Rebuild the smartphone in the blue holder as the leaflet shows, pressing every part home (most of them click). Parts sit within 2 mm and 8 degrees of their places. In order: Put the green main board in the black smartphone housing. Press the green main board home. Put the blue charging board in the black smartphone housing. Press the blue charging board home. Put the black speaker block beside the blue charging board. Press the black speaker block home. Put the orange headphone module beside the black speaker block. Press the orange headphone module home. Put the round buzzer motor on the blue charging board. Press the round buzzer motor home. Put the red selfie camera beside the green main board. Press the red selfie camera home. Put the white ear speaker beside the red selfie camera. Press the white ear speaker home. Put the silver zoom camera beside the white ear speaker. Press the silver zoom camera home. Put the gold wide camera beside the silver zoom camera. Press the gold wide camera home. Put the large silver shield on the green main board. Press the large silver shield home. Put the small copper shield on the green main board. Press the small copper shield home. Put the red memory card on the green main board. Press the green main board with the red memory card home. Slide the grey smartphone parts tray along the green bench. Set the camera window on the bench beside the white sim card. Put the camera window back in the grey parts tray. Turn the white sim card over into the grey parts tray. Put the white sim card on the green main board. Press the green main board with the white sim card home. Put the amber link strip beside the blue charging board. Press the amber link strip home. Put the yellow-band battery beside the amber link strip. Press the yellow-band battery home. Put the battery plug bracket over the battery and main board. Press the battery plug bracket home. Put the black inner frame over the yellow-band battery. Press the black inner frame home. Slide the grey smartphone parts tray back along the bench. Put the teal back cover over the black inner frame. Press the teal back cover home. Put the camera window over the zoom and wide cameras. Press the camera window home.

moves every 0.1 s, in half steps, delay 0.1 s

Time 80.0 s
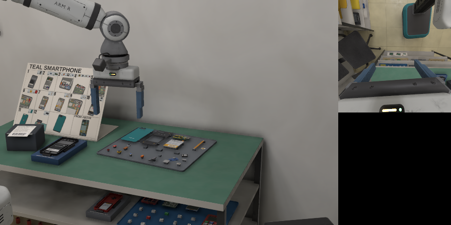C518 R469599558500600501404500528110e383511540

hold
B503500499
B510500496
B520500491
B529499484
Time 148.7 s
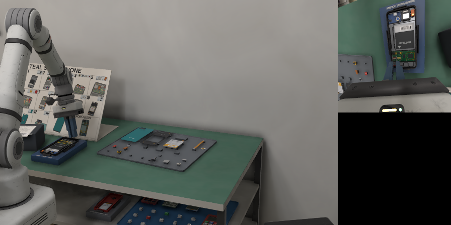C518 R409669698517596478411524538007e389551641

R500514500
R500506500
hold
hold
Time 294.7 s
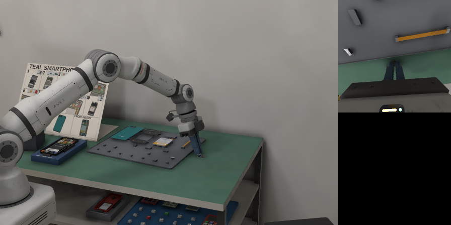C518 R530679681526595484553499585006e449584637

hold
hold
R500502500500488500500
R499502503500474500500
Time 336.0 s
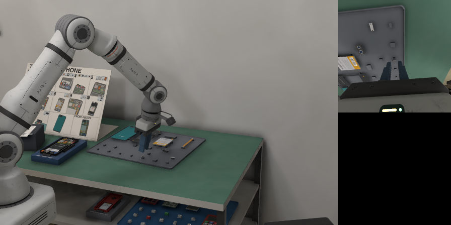C518 R479670669491600504454500411019e429552621

R498498501468500435500
R497498502468500435500
R497500502468500435500
R498504501466500436500
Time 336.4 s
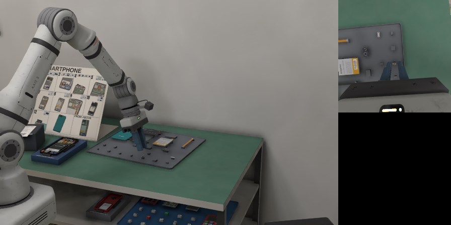C518 R478669669532593483454500411019e419549626

R499504503467500438500
R501502502473500444500
R500502500479500454500
R500504500486500473500
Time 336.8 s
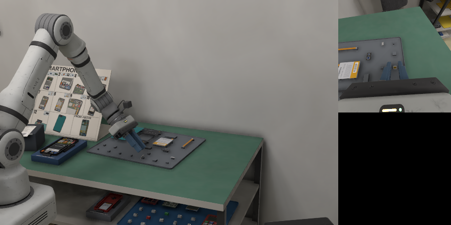C518 R478670670567566466454501411019e413555640

R500508500493500488500
R500506500
hold
hold
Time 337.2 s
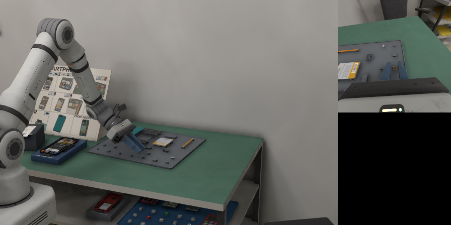C518 R478671670572558463454501411019e412560645

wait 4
R503504498504500507500
R505508497509500515500
R507510496509500515500
R505514497506500510500
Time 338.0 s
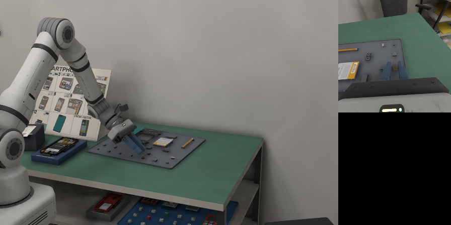C518 R478672669568565465454501411019e414558643

R506514499
R504510500
R502506499
hold
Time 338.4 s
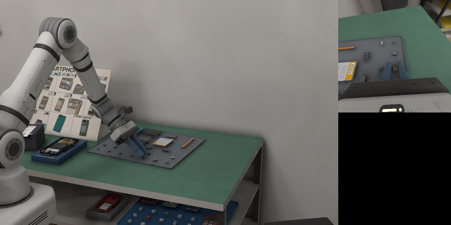C518 R480675669566567466454501411019e415559643

hold
hold
hold
R500498500500500500492
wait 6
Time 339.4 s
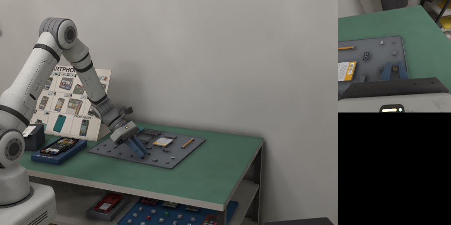C518 R480675669566567466454501411019e415559643

hold
hold
hold
R500488500
R500474500
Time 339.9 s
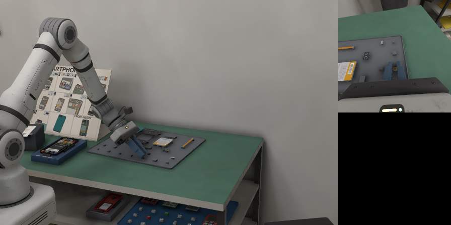C518 R480675669566567466454501411012e415559643

R496462500
R488458503505504501500
R462464511516516504500
R439476519526528508500
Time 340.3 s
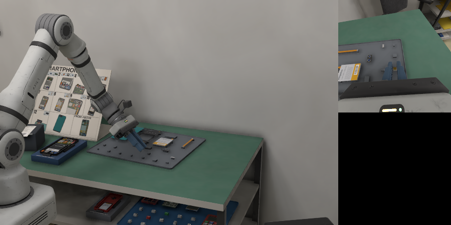C518 R478668669565568467453503412012e412554639

R421488524532536511500
R413496530538540512500
R410500529536544513500
R407500528533548513500
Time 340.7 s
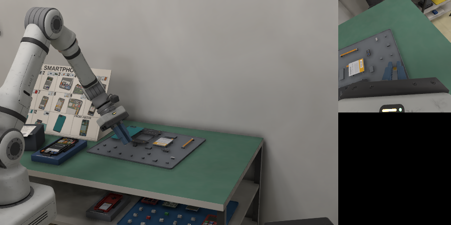C518 R460665675550581471429519432012e404548635

R408500530530550515500
R407500528528550516500
R410502529527550517500
R407502528524552516500
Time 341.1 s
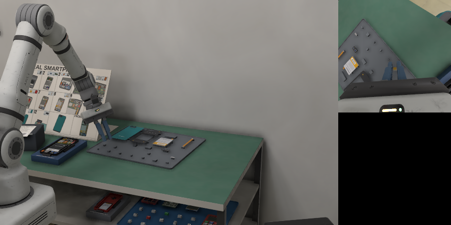C518 R440665682532592475408522467012e398546633

R407500528520552518500
R408500530519552519500
R412502528514554519500
R413504527511552519500
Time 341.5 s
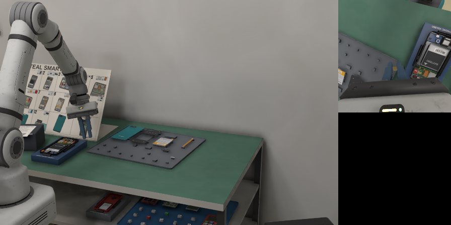C518 R423665687514597480401514502012e395545633

R426506524508544516500
R443510518506534513500
R467520511503522510500
R484526505503510505500
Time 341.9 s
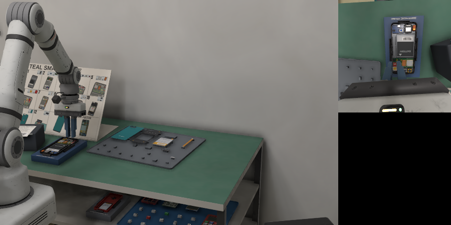C518 R407666692497599485406502534012e393546634

R494524501501504502500
R497516499
hold
R500502500
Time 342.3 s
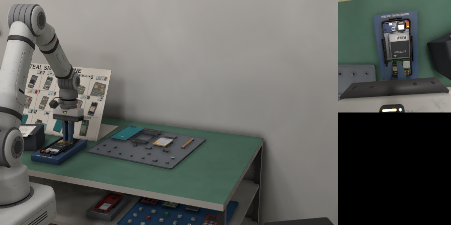C518 R405671693494599486408500539012e393547637

R500500500
hold
hold
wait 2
R499500498497498502500
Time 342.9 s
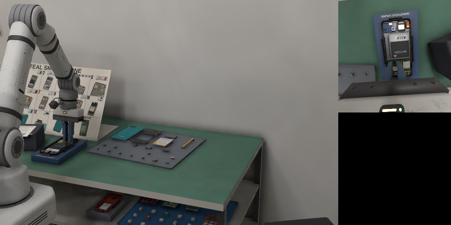C518 R405671693494599486408500539012e393547637

R501502497493498504500
R502502499493498504500
R500500500
hold
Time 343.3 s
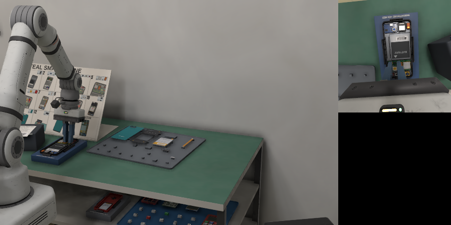C518 R405671693492598482407499537012e394549639

hold
R500500500500500500504
hold
hold
R500498500
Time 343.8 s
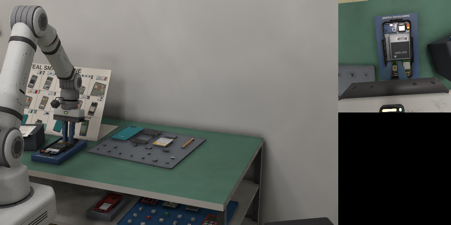C518 R404671693492598482407499537016e394549639

R500496500
hold
hold
hold
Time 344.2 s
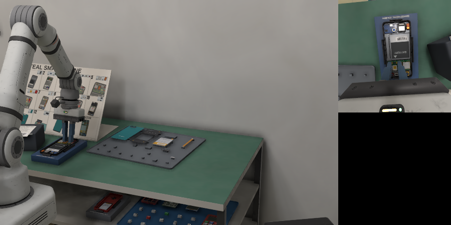C518 R404671693492598482407499537016e394548639

R500498500500500500484
R501496502503500498500
R506498510520502490500
R511502519536502485500
R508506514528502488500
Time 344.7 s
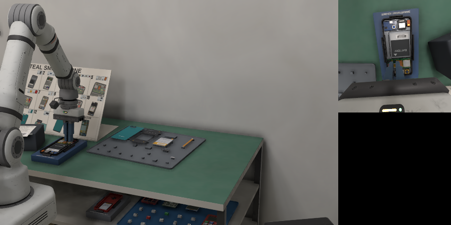C518 R405671694496600491408500538001e393547637

R503510505
R499510503
R500508500
hold
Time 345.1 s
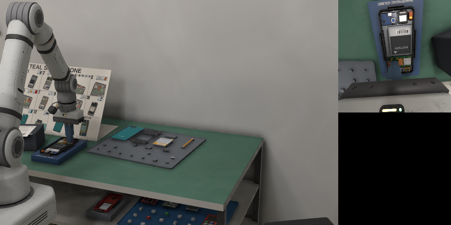C518 R406672696500600500408500539000e392545634

hold
R500492500
R502478499
R509468499
R522468501500500500515
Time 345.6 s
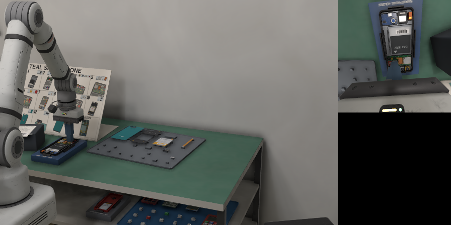C518 R406670696500600500408500539000e392545633

R551476504
R583486506500502500500
R601494509
R606498508500502500500
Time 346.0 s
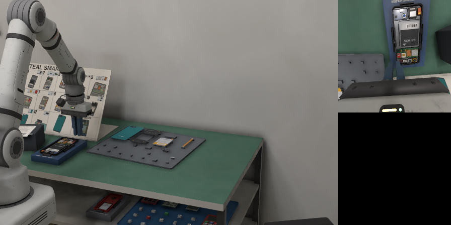C518 R420665697500600500408500539015e399545631

R607500507500502500500
R607500507500504500500
R607500507
R606500508
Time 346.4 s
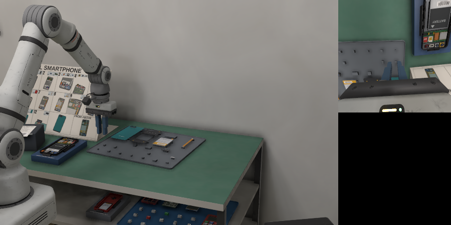C518 R443665698499600500409499541015e410550634

R607500507501502497500
R607500507
R606500508500502500500
R606500508500504500500
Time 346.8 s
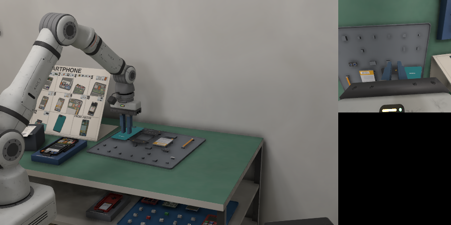C518 R467665700499600500409499542015e422558637

R608502509
R607500507
R607500507501502497500
R607500507
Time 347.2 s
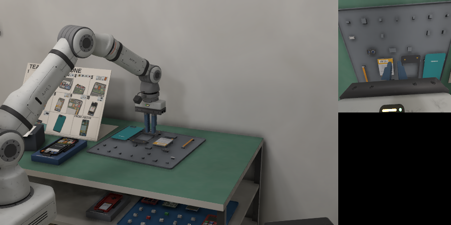C518 R487665701499600500410499543015e432566639

R606502508500502500500
R604506509500504500500
R591512508
R573520505
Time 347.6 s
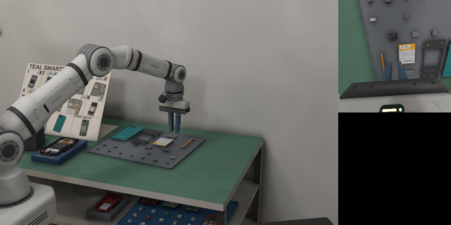C518 R513665703499600500411499546015e448588642

R543530505
R517538501
R503530501
R500520500
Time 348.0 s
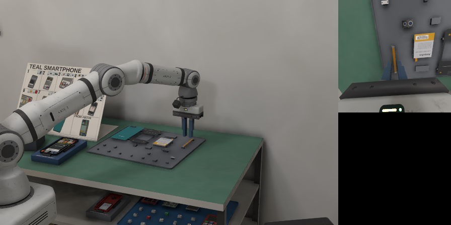C518 R521672704499600500411499545015e452598643

R500510500
hold
hold
hold
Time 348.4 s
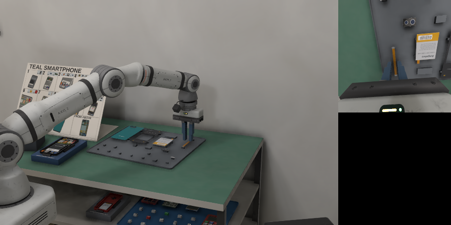C518 R521674704500600500411500545015e452598644

hold
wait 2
R500508500
R500516500
R500518500
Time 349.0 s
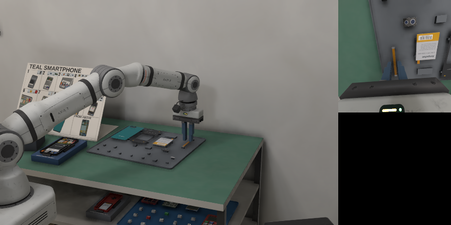C518 R521676704500600500411500546015e452599644

R500510500
R500504500
hold
R500500500500500500493
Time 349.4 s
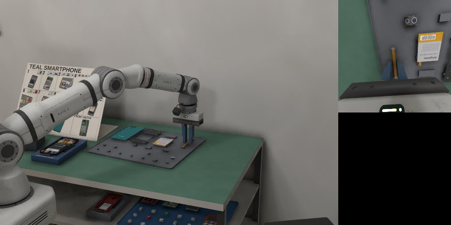C518 R521677704500600500411500546015e452600644

hold
hold
hold
hold
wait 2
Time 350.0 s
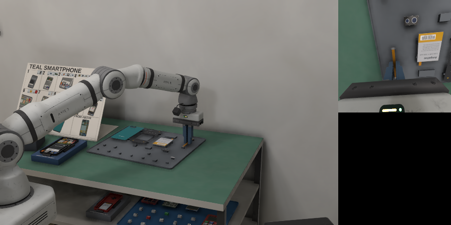C518 R521677704500600500411500546007e452600644

hold
R500486500
R497470499
R495452499
R484442496
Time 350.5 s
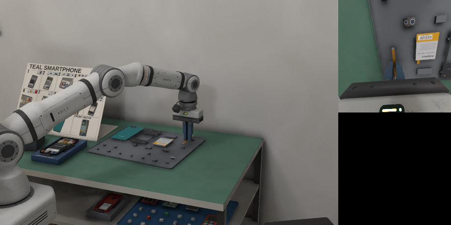C518 R520673704500600500411500545007e452598644

R452450490499500498500
R420466483499498494500
R398480478499498494500
R392492477497498495500
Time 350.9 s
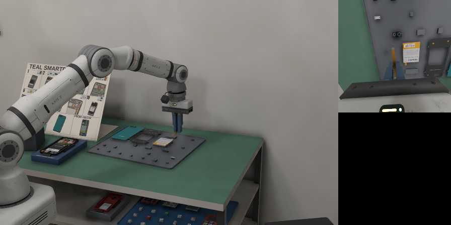C518 R505664701503600500411503545007e440575640

R392498477497498495500
R390500478497498495500
R389500476497498495500
R391500475495498496500
